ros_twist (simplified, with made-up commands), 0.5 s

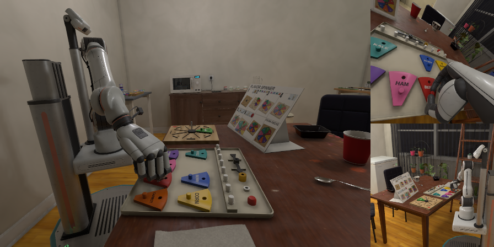R 250 -522 11, 1 1 -100, 67 -74 0, 1, tips 24 47 155, 26 77 156, 9 62 104, -14 57 93, -30 56 84. Base. Camera 214 -1045 336, 27 93 -26, 96 -29 -4

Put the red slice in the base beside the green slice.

twist: {linear: {x: 0.003, y: 0.003, z: 0.027}, angular: {x: 0.00, y: 0.00, z: 0.00}}
gripper: {position: 0.000}
thumb: {thumb_x: 0.000, thumb_y: 0.008, thumb_z: -0.005}
index: {index_x: 0.001, index_y: -0.010, index_z: -0.005}
middle: {middle_x: 0.000, middle_y: -0.002, middle_z: -0.013}
ring: {ring_x: 0.000, ring_y: 0.002, ring_z: -0.011}
little: {little_x: 0.003, little_y: 0.004, little_z: -0.011}
cmd_vel: {linear: {x: 0.000, y: 0.000}, angular: {z: 0.000}}
